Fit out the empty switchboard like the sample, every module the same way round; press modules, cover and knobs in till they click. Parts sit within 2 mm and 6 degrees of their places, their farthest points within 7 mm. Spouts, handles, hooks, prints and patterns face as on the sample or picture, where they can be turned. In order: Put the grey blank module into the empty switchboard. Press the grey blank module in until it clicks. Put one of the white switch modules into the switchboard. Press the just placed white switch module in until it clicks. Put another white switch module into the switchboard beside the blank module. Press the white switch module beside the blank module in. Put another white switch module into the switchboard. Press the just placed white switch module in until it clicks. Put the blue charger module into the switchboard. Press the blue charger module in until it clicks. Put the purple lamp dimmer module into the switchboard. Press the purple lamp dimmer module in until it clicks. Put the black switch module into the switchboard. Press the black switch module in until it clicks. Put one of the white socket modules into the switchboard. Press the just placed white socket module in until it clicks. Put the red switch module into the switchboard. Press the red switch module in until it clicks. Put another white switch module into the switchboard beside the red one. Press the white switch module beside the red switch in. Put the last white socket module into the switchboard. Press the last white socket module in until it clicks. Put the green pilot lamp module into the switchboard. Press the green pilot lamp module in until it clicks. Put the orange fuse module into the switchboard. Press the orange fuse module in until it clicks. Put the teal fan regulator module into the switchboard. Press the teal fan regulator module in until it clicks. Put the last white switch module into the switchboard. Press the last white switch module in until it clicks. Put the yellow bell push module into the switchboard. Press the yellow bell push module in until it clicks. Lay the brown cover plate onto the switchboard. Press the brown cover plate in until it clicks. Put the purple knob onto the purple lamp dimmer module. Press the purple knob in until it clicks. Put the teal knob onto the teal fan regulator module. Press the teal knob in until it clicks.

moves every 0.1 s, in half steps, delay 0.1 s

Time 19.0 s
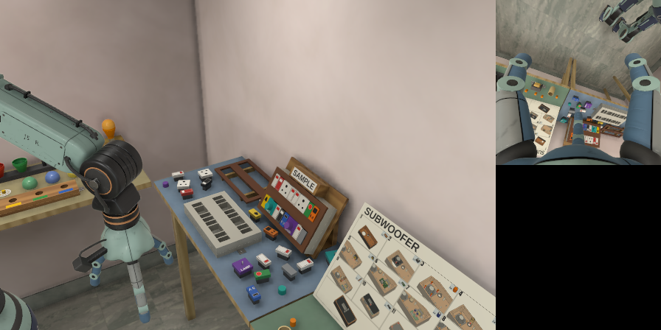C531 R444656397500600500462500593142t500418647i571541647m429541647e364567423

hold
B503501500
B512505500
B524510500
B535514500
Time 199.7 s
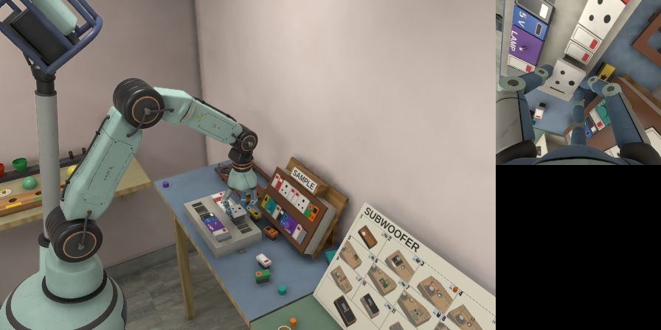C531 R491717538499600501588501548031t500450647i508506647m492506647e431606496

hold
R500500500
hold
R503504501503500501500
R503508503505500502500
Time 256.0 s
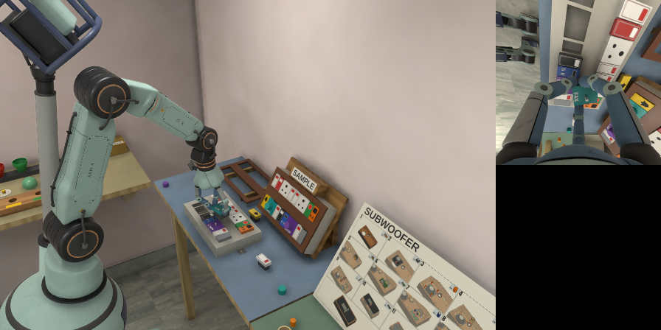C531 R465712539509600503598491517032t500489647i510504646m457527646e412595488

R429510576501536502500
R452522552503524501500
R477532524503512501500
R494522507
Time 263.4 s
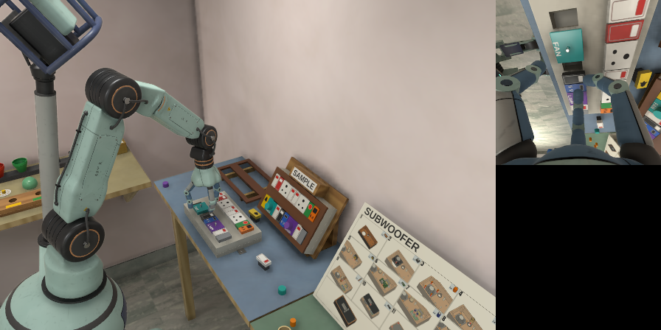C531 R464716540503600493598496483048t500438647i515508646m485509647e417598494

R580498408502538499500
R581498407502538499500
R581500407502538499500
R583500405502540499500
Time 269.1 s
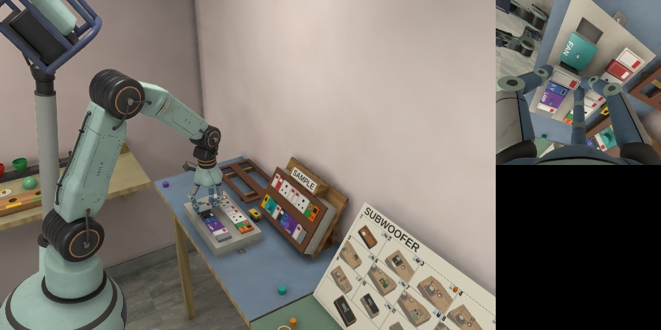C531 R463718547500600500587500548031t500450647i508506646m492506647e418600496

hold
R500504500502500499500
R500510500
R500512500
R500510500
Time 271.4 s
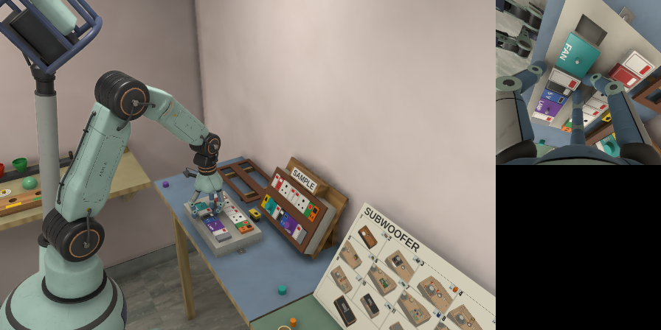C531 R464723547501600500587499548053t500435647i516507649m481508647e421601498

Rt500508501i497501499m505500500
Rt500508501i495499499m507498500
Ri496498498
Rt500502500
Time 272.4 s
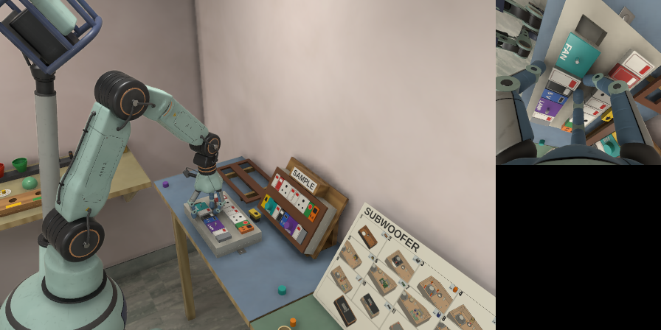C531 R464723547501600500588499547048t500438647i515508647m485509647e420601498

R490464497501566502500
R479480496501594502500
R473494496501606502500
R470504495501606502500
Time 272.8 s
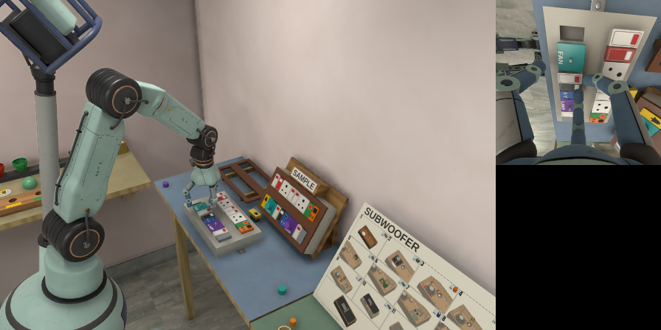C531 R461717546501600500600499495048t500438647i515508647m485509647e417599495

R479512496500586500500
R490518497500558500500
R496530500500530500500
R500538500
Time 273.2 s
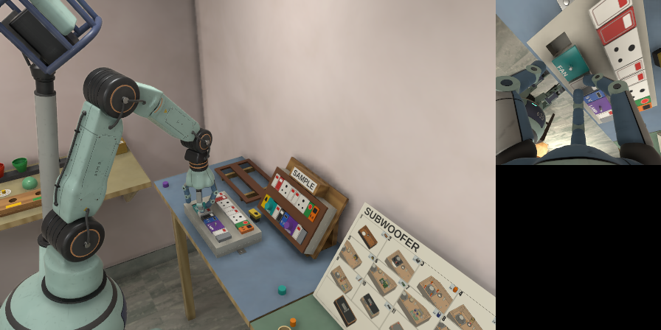C531 R457721546501600500581500442047t500438647i514508646m486508646e416598495

R499538498i501501501
R500538500i502503502m497502502
R498538501i504506504m496504504
R496532501i503508505m497505505
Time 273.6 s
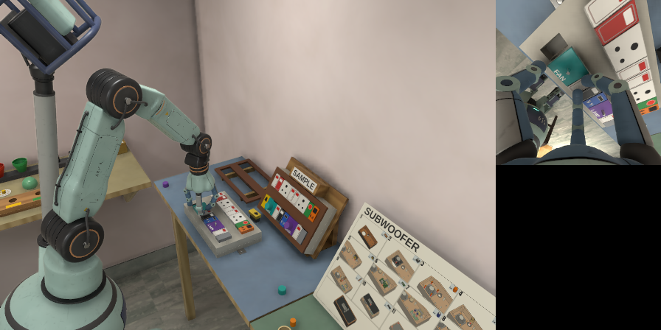C531 R457722545502600500581499441046t500438647i514506644m486507644e417599496

R496508501i502509505m499505505
R497484499i501509505m501505504
R499482498
R502488499i501496499m498498499
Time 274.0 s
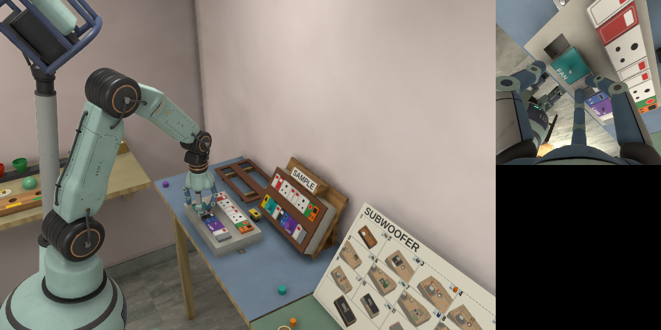C531 R457720546501600500581499441051t500438647i515514649m486511648e416599495

Rm498497499
Ri500495498
Ri494495499m506496500
hold
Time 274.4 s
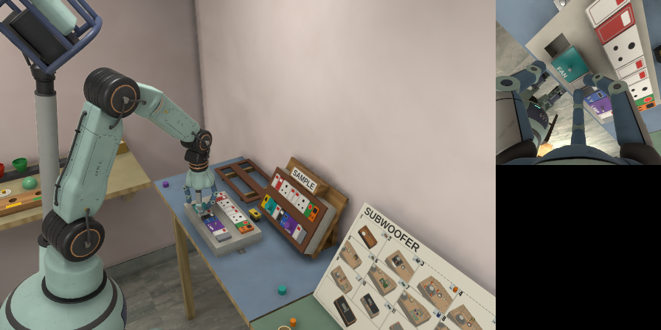C531 R457719546501600500581499441047t500438647i514508647m486508647e416598495

hold
hold
hold
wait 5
R507492501500486500500
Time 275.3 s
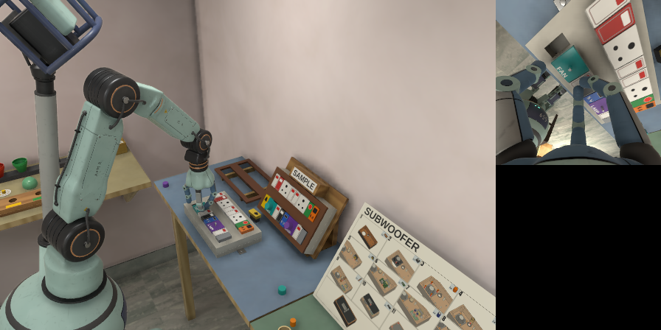C531 R457719546501600500581499441039t500438647i509505646m491505647e416598495

R515486505500468500500
R527488509500444500500
R539492510500422500500
R546496512500408500500
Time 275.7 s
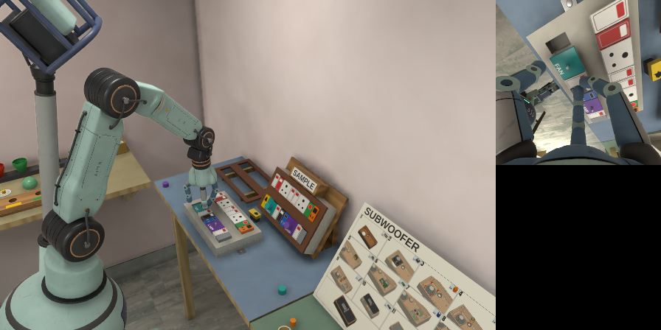C531 R460717547501600500592499462039t500438647i509505646m491505647e417598495

R548500513498404501500
R546500514498402501500
R547500516500400500500
R549500515499400498500
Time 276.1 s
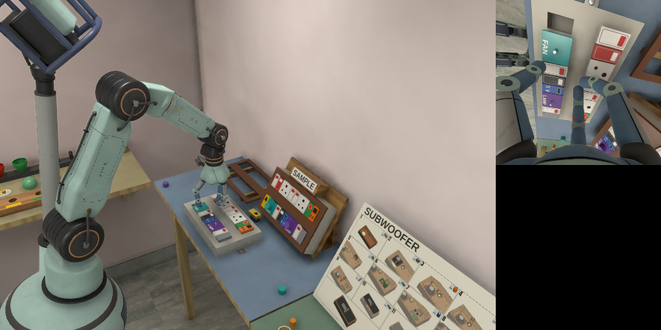C531 R470717549500600500595500530039t500438647i509505646m491505647e422602498

R548500513499402498500
R546502514499402498500
R546502514499402498500
R548500513500400500500
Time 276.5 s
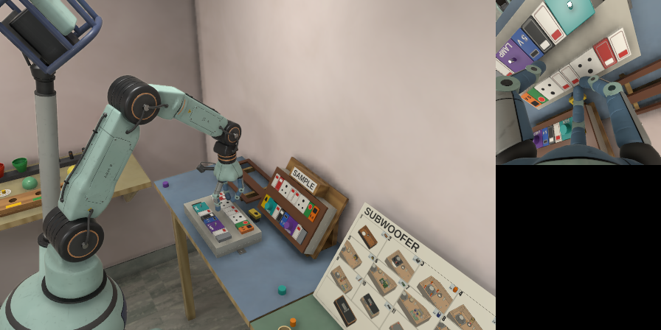C531 R482717553501600499542500591039t500438647i509505646m491505647e429607503

R548502513500402500500
R546510512501406497500
R539518512501416497500
R530526510501438497500
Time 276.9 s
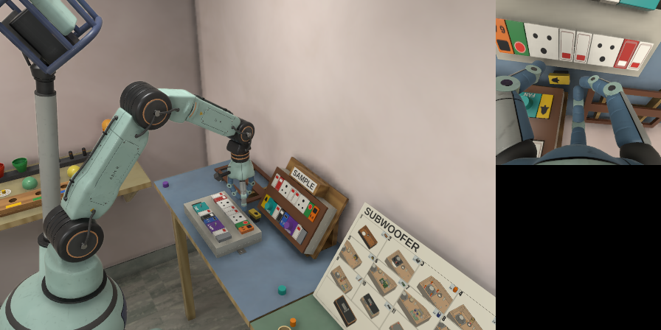C531 R492718555501600500473500596039t500438647i509505646m491505647e434613506

R517530506502464499500
R507518501500484500500
R502506499
hold
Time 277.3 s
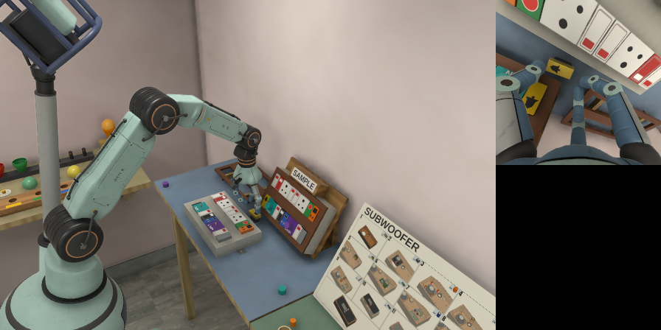C531 R495723556501600501451500587039t500438647i509505646m491505647e437616507

hold
R503514497
R506526493
R508530493502500499500
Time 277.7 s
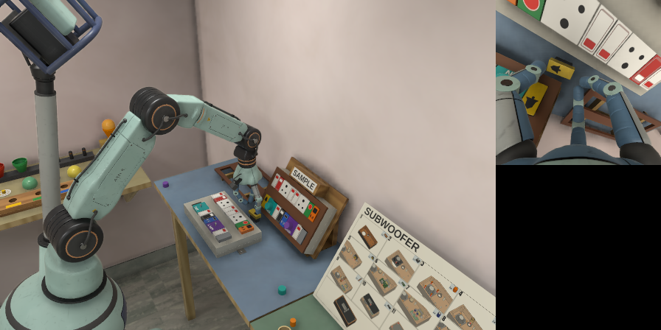C531 R495724556502600501451500587039t500438647i509505646m491505647e437616507

R509528494
R505516496
hold
hold
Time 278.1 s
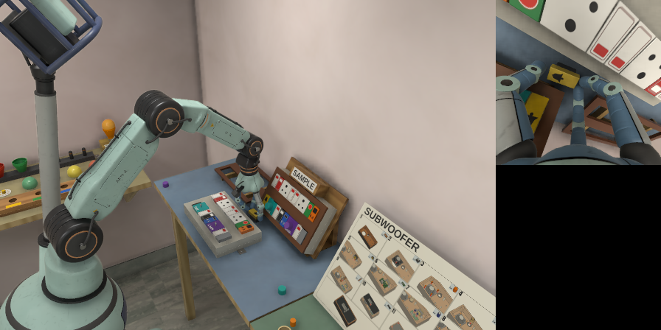C531 R497729555502600502450499587039t500438647i509505646m491505647e439618508

Rt500513500
hold
hold
Rt500508499i499500500m500499499
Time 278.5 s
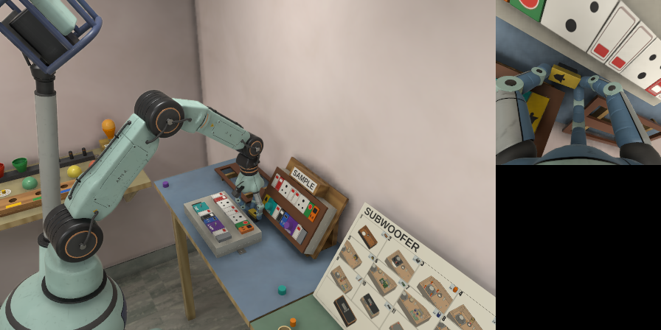C531 R497729555502600502450499587033t500448647i509506647m491507647e439618508

Rt500511499i499499500m501497499
Rt500513499i499498500m501495498
Rt500514499i499496500m502492498
Rt500514499i499494499m502490497
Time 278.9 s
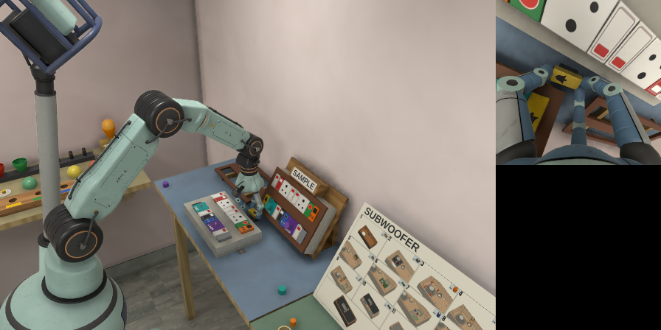C531 R497729555502600502450499587032t500451647i508507647m491508647e439618508

Rt500514498i499491498m503488496
hold
hold
R496498501
R495492504
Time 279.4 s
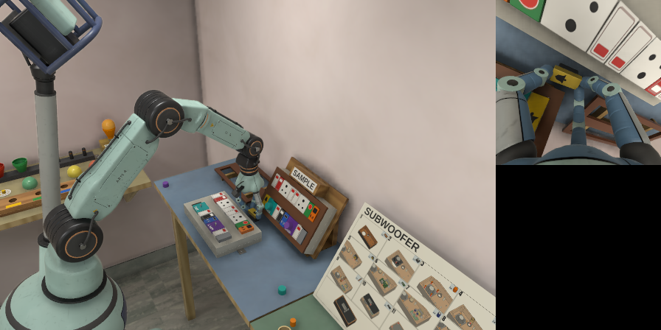C531 R497729555502600502451499587032t500450647i508506647m491507647e439618508

R495480504
R499464503
R498436501
R492412501500496500500
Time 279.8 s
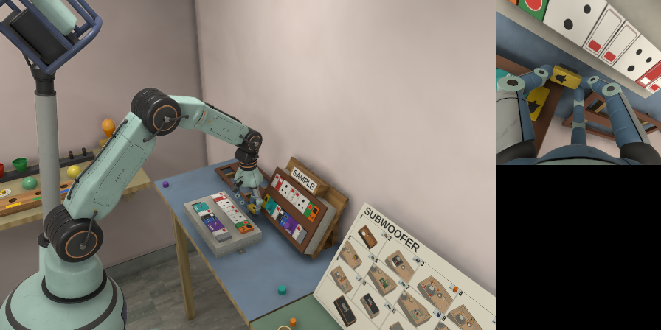C531 R496721556502600502451499587032t500450647i508506647m491507647e436615506

R468408502498474501500
R441418502498448501500
R413450502498426501500
R394478504499410503500
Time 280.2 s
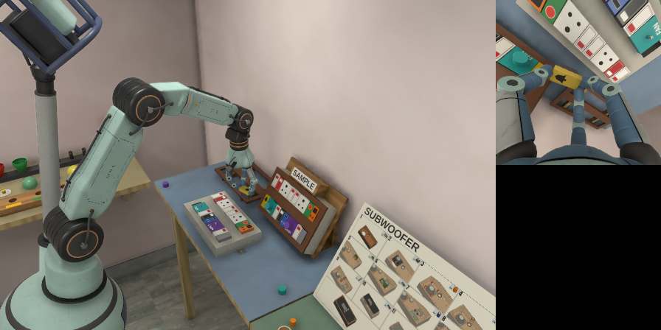C531 R487705556502600502430500571032t500450647i508506647m491507647e429607502

R388496506499404503500
R388502506499404503500
R389506503499404503500
R394514504498408501500
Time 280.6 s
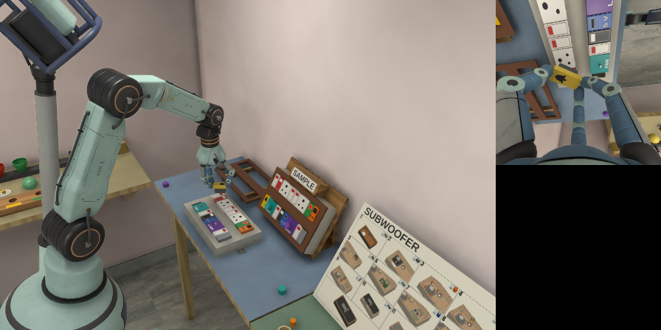C531 R463704557500600501400500508032t500450647i508506647m491507647e417599497

R411538503498422501500
R432558503499442503500
R464560501501468502500
R487546501501488502500
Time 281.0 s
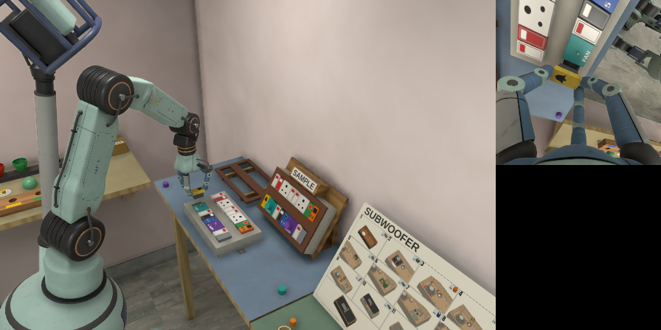C531 R445713558499600500410499457032t500450647i508506647m491507647e412597496

R497524499
hold
hold
hold
R502502499
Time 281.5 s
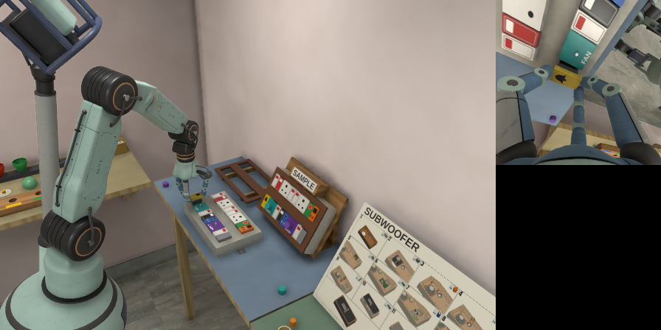C531 R445718558499600500411499455032t500450647i508506647m491507647e413599499

R504504500496502501500
R504508500
R502508499
R500508500
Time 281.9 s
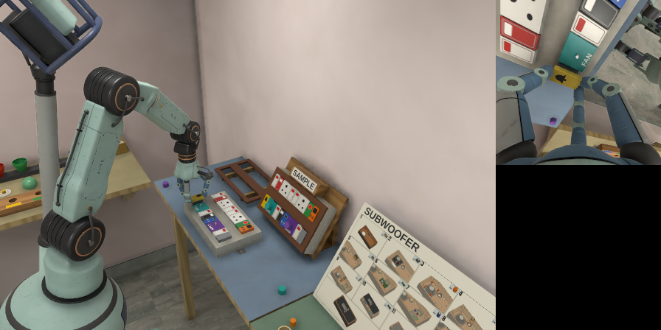C531 R445719558498600498410498456032t500450647i508506647m491507647e414599500

R498508501
R498506501
hold
hold
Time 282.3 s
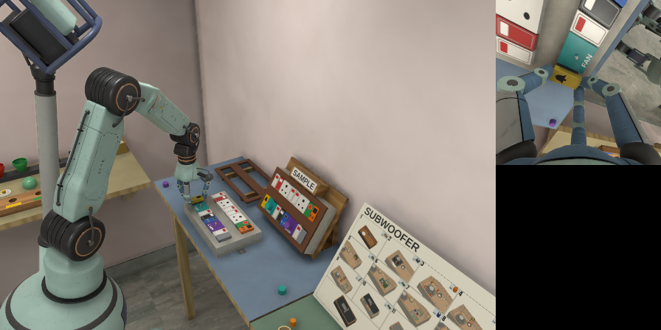C531 R445720558498600498410498456032t500450647i508506647m491507647e415600501

hold
R501516502498500501500
R499528503
R501518502
R500502500t500501500i500499499m501498499
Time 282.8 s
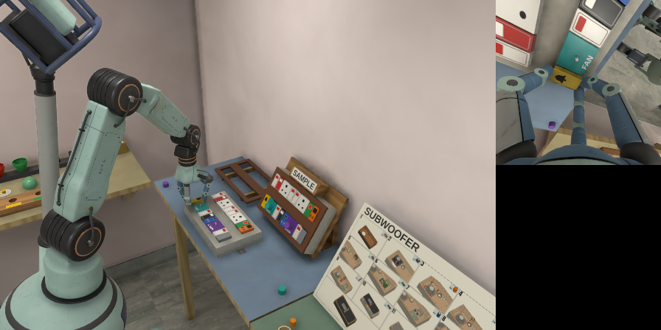C531 R445723558498600498410497456031t500451647i508506647m491507647e416601503

R500500500t500502500i501498498m501496499
Rt500503500i501497498m501495499
Rt500506500i501495498m502493498
Rt500508500i501494499m502491498
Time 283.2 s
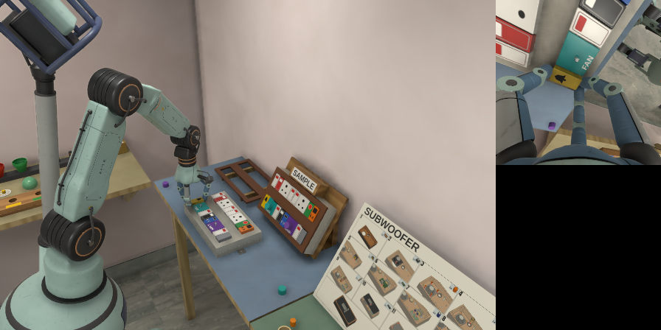C531 R445723558498600498410497456033t500449647i509506646m491507647e416601503

Rt500493500i506500499m495498499
Rt500483499i510503499m491501499
Rt500476497i510504499m489503499
Rt500487498i508506500m489505499
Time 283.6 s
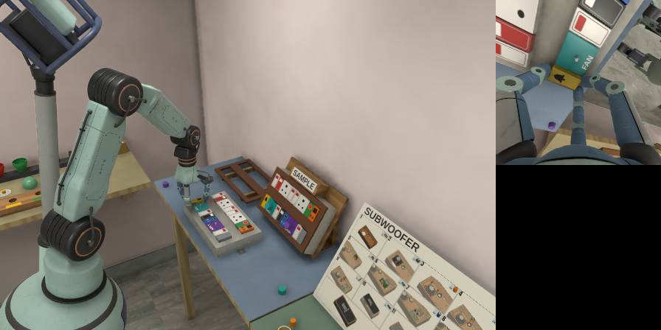C531 R445723558498600498410497456041t500442647i513506645m489506646e416601503

Rt500502500i500503501m496505501
Rt500511502i497500502m502502502
Ri496498501m505499501
Rt500504501
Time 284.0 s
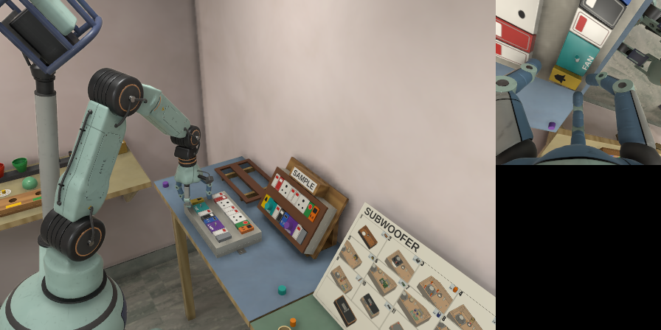C531 R445723558498600498410497456057t500434646i518511646m481511647e416601503

Rt500501500i498499500
hold
hold
R499482498500514500500
R500468500502534499500
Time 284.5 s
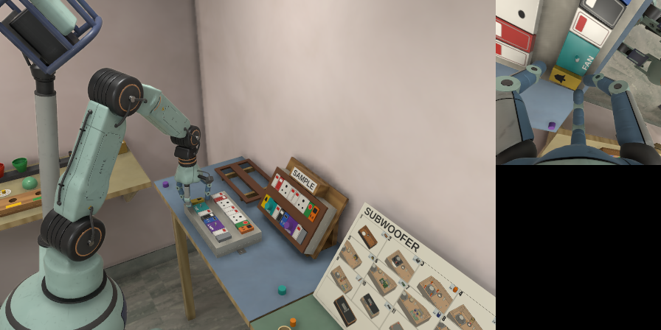C531 R445722558498600497410497457048t500439647i515509646m485509647e415600502

R509470501501564497500
R522482502500588496500
R530492505500602496500
R530502505499602496500
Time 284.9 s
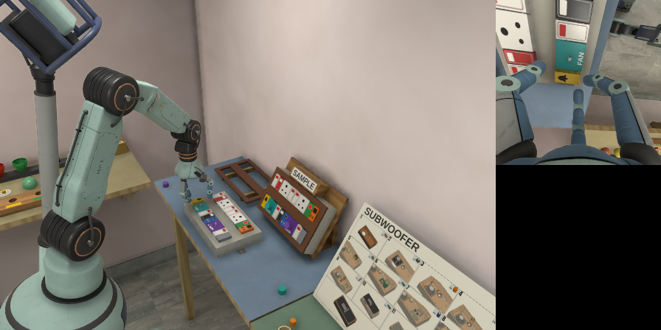C531 R447717558499600499400499498048t500439647i515509646m485509647e414599500

R520512503499582498500
R510520503500556500500
R503530501500530500500
R500536500
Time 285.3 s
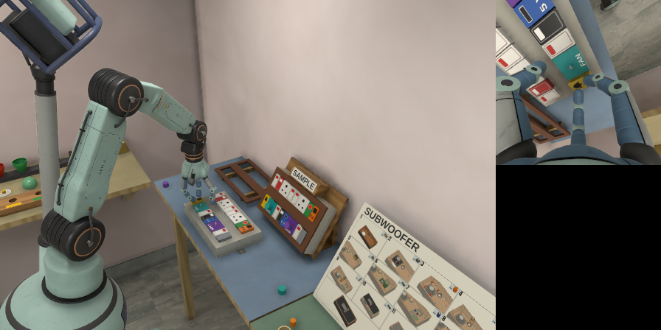C531 R452719559500600499417500556048t500439647i515509646m485509647e417601502

R499540498i501502502
R499546496i505504505m498501503
R499544496i507506506m497503505
R498538494i510508507m499503505
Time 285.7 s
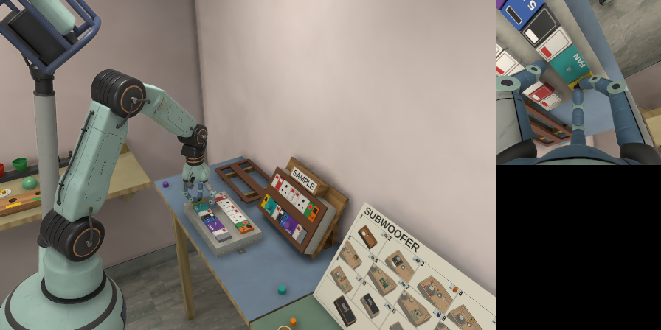C531 R452722559500600501419500559041t500439647i509504642m488506642e418602503

R498508494i514511508
R498482494i516513508m495505506
R499480496
R499488498i499496499m497500500
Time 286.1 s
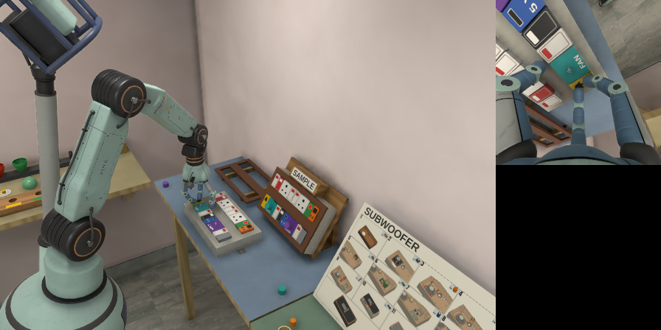C531 R452720559500600499419500559052t500439647i520514649m487509647e417601502

R500496500500500500500i493493497m499499499
hold
Rt500496500i510506499m489506500
Ri516509502m487507501
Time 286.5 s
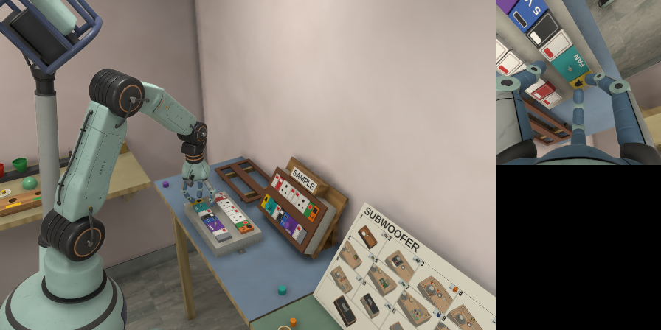C531 R452719559500600499419500559049t500439647i516510647m485509647e417601502

Ri523513505m481511504
Ri523513503m479512503
Ri523513500m481511501
Ri523513497m484509498
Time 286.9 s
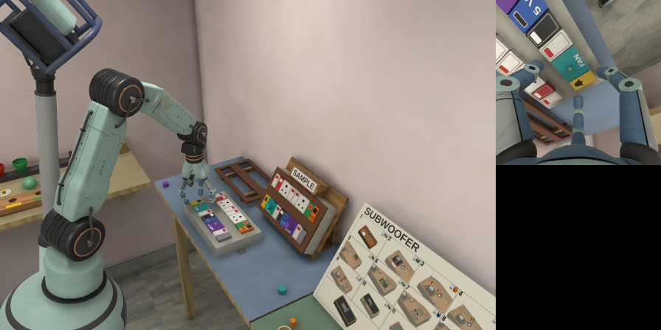C531 R452719559500600499419500559088t500435647i542524651m463522651e417601502

Ri523513495m485509497
Ri518510496m488507497
Ri513508496
Ri510506497
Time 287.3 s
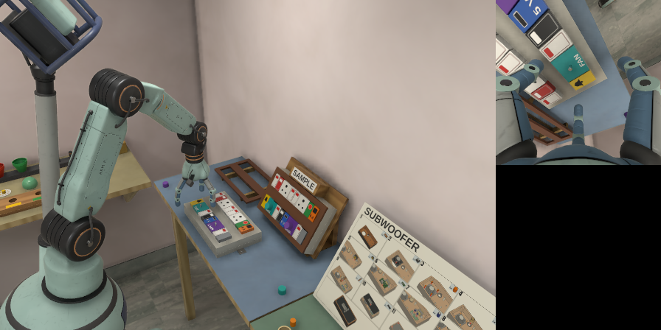C531 R452719559500600499419500559118t500435647i565538648m448530648e417601502

Ri507504497
hold
Ri502501499
R501500502
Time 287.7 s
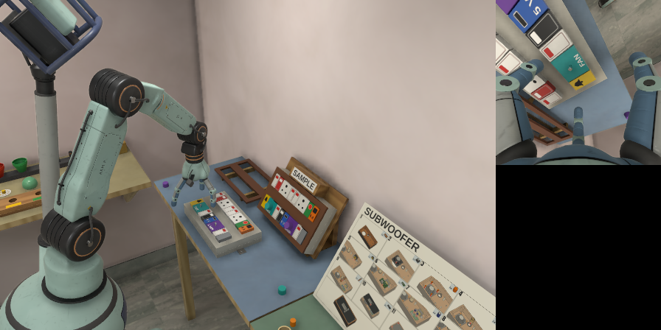C531 R452719559500600499419500559129t500434647i575544644m444533647e417601502

R512492515
R528486532499498498500
R553488558501496497500
R573494581501496497500
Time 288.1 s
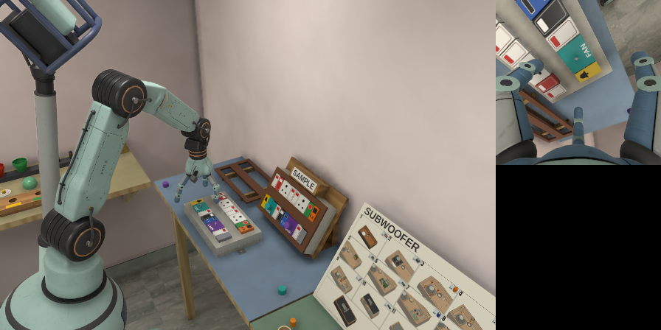C531 R456717563500600499419501558130t500434647i576544644m444533647e418602503

R585498593501496497500
R586500597501496497500
R586500597503494497500
R589502598
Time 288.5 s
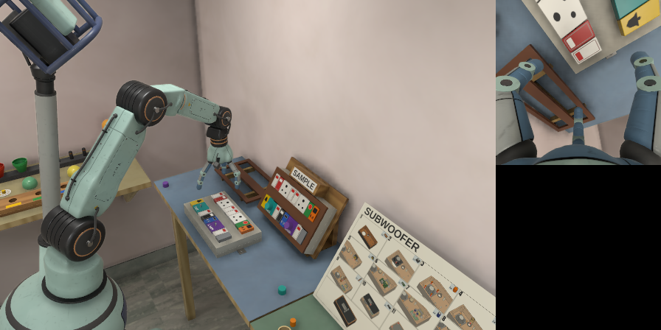C531 R474717583502600499417502555130t500434647i576544644m444533647e427614516

R585512593503496497500
R577522586503496497500
R552532559503496497500
R528536532
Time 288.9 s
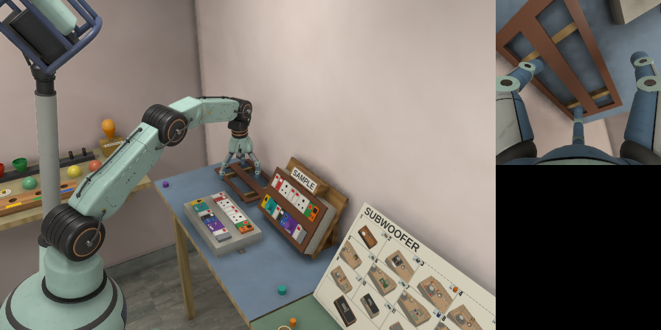C531 R491720602503600500415502552130t500434647i576544644m444533647e437637532

R511522513
hold
hold
R500500500
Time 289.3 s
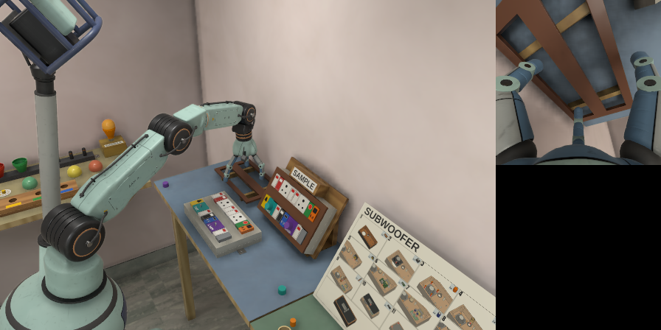C531 R493724604504600501415502552130t500434647i576544644m444533647e439647535

R500502500
R500514500502500499500
R500526500
R497530499
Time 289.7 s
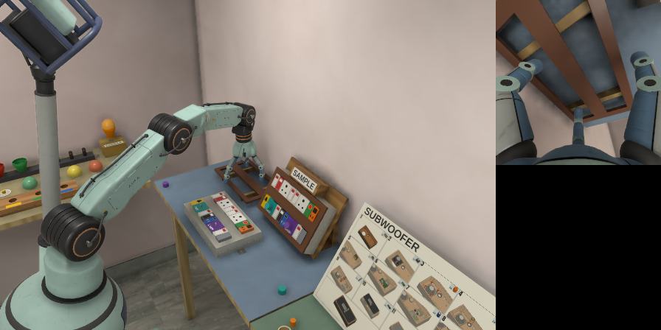C531 R493726604504600502415502552130t500434647i576544644m444533647e439646535

R495528498
R497518497
hold
R500500500
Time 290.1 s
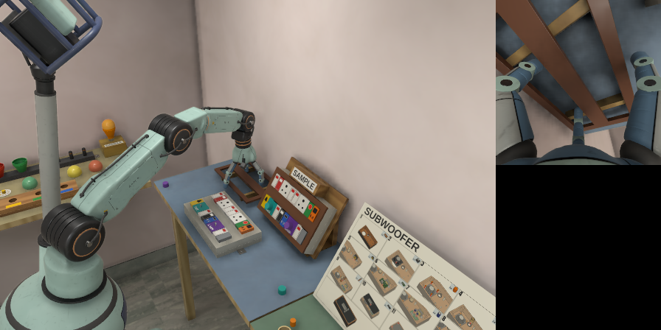C531 R492731604504600502415502552130t500434647i576544644m444533647e439647535

hold
Ri494496503
Ri492496502
Ri493496502
Ri494497501
Ri493496501
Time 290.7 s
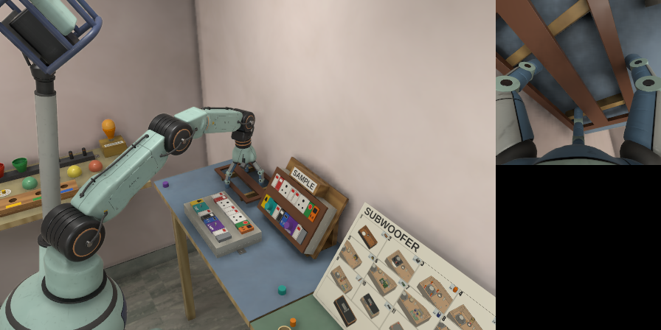C531 R492731604504600502415502552124t500434647i569540646m444533647e439647535

hold
Ri493496500
Rt500503499i492495500
Rt500506499i491494501m501502500
